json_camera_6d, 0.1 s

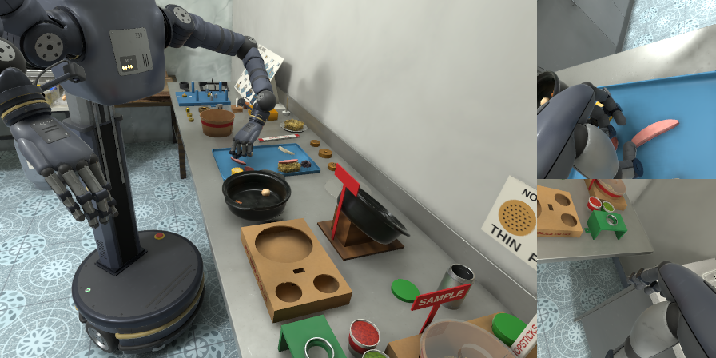R -295 33 521, -8 86 51, 88 30 -37, 96, tips 15 -12 123, 21 106 124, 4 106 125, -13 107 122, -28 104 102. L -98 -78 1194, -8 86 51, 60 -37 71, 12, tips 18 -28 106, 18 -66 107, 6 -43 74, -10 -40 66, -21 -39 60. Base. Camera 582, 8 -86 -51
{"right": {"position": [-0.295, 0.033, 0.521], "rotation": [0.476, -0.418, 0.774, 0.876, 0.305, -0.374], "gripper": 0.096, "thumb": [0.015, -0.012, 0.123], "index": [0.021, 0.106, 0.124], "middle": [0.004, 0.106, 0.125], "ring": [-0.013, 0.107, 0.122], "little": [-0.028, 0.104, 0.102]}, "left": {"position": [-0.098, -0.078, 1.194], "rotation": [-0.795, -0.364, 0.485, 0.601, -0.368, 0.709], "gripper": 0.012, "thumb": [0.018, -0.028, 0.106], "index": [0.018, -0.066, 0.107], "middle": [0.006, -0.043, 0.074], "ring": [-0.010, -0.040, 0.066], "little": [-0.021, -0.039, 0.060]}, "base": [0.000, 0.000, 0.000]}

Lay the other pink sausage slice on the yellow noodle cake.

{"right": {"position": [-0.295, 0.033, 0.521], "rotation": [0.476, -0.418, 0.774, 0.876, 0.305, -0.374], "gripper": 0.096, "thumb": [0.015, -0.012, 0.123], "index": [0.021, 0.106, 0.124], "middle": [0.004, 0.106, 0.125], "ring": [-0.013, 0.107, 0.122], "little": [-0.028, 0.104, 0.102]}, "left": {"position": [-0.099, -0.074, 1.197], "rotation": [-0.790, -0.368, 0.490, 0.608, -0.365, 0.705], "gripper": 0.012, "thumb": [0.018, -0.028, 0.106], "index": [0.018, -0.066, 0.107], "middle": [0.006, -0.043, 0.073], "ring": [-0.010, -0.040, 0.066], "little": [-0.021, -0.039, 0.060]}, "base": [0.000, 0.000, 0.000]}
